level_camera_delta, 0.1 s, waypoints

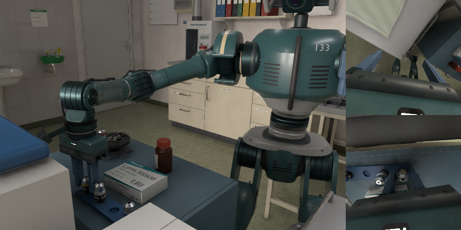R -199 349 588, 0 100 -1, -84 0 55, 37. L 341 97 449, 0 100 0, -92 0 38, 110. Base. Camera 381, 0 30 96, 100 0 0

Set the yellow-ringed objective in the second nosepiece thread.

R500504500501501500483 L500500500 B500500500
